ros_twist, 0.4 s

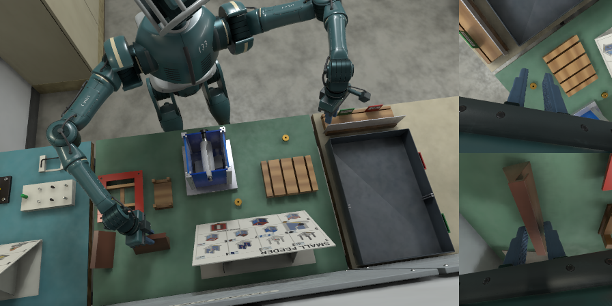R 610 -337 71, 28 20 -94, -95 21 -23, 26. L 494 378 274, 23 8 -97, 48 -87 4, 24. Base. Camera 820 -115 1209, -33 13 -93, 37 93 0

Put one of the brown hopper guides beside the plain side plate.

right_twist: {linear: {x: 0.000, y: 0.000, z: 0.000}, angular: {x: 0.01, y: -0.01, z: 0.00}}
right_gripper: {position: 0.000}
left_twist: {linear: {x: 0.000, y: 0.000, z: 0.000}, angular: {x: 0.00, y: 0.00, z: 0.00}}
left_gripper: {position: 0.024}
cmd_vel: {linear: {x: 0.000, y: 0.000}, angular: {z: 0.000}}
